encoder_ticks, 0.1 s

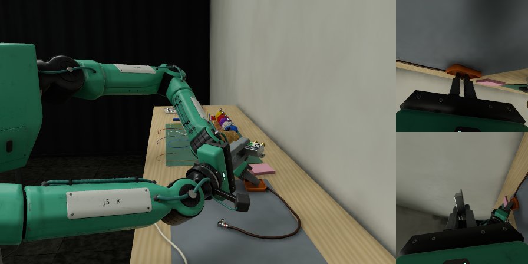R joints 75 -9 -95 59 40 31 129, 599 370 213, 2 97 26, 0 26 -97, 16. L joints 29 86 -55 117 24 -80 -70, 480 625 23, 35 68 -64, -89 45 -1, 10. Torso joints 571. Camera 991 -253 441, -62 74 -26, 77 64 0
2902,1947,971,2724,2507,2401,3516,16,2384,3026,1423,3374,2318,1134,1251,10,571

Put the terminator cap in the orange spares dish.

2902,1947,971,2724,2507,2401,3515,0,2382,3025,1422,3372,2316,1136,1252,22,571
